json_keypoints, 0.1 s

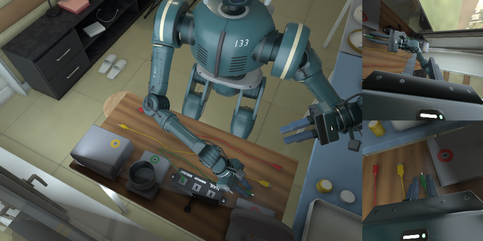R 437 226 17, 6 73 -68, 100 -8 0, 21. L 359 265 312, 45 -79 -41, -10 -50 86, 32. Base. Camera 797 154 936, -50 -24 -83, -38 92 -3
{"right": {"points": [429.6, 139.0, 99.4, 416.4, 227.9, 17.3, 456.9, 224.7, 17.4]}, "left": {"points": [305.5, 359.7, 361.2, 357.0, 251.7, 334.0, 361.9, 277.6, 289.5]}, "base": [0.0, 0.0, 0.000]}

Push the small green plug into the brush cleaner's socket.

{"right": {"points": [429.7, 139.1, 99.6, 416.4, 228.0, 17.5, 456.9, 224.8, 17.5]}, "left": {"points": [305.6, 359.6, 361.3, 357.0, 251.5, 334.0, 362.0, 277.4, 289.6]}, "base": [-0.2, -0.2, 0.000]}
